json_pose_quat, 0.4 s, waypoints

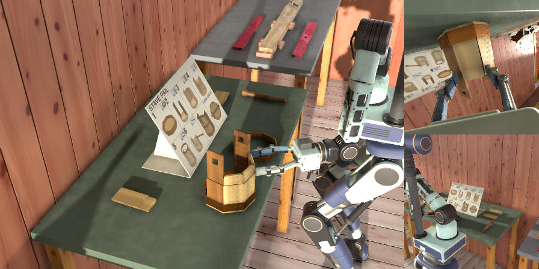R 296 497 939, 86 51 -6, -51 86 1, 77. Base. Camera -4 1640 1856, 32 -76 -57, -93 -37 -3
{"arm": {"position": [0.296, 0.497, 0.939], "rotation": [0.661, -0.189, 0.702, 0.183], "gripper": 0.077}, "base": [0.000, 0.000, 0.000]}

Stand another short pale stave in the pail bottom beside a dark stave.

{"arm": {"position": [0.231, 0.447, 0.971], "rotation": [0.704, -0.061, 0.654, 0.271]}}
